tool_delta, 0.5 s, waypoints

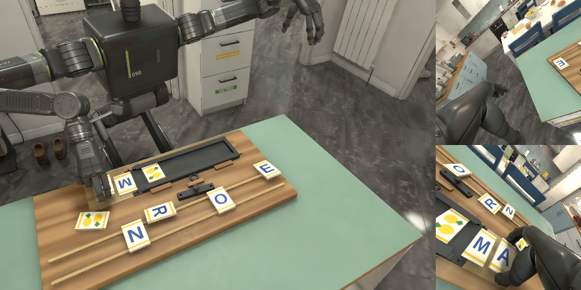R -297 633 529, -3 100 -2, 45 -1 -90, 71, tips 15 3 124, 23 88 125, 6 89 125, -10 42 56, -22 42 51. L 267 381 956, 0 100 0, -62 0 78, 96, tips 15 12 123, 21 -106 124, 4 -106 125, -13 -107 122, -28 -104 102. Base. Camera 1532, 2 67 74, 100 -2 0

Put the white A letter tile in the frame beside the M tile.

R502500506500501497485t499511500i500495501m500496500r500501500l501499501 L500500500 B500500500
